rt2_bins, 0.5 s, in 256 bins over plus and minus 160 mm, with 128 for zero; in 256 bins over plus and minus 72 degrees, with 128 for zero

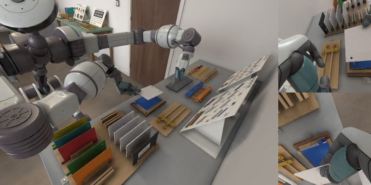R 566 295 100, 85 49 -20, -28 11 -95, 0, tips 19 47 152, 26 64 155, 9 56 79. L 713 488 161, 0 0 -100, -38 93 0, 12, tips 24 -35 133, 26 -81 135, 8 -54 93. Base. Camera 948 -196 584, -47 63 -62, 77 64 6

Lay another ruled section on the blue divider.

0 128 128 120 128 128 128 255 128 128 128 128 128 128 128 128 128 128 128 128 128 128 128 229 128 128 128 128 128 128 128 128 128 128 128 128
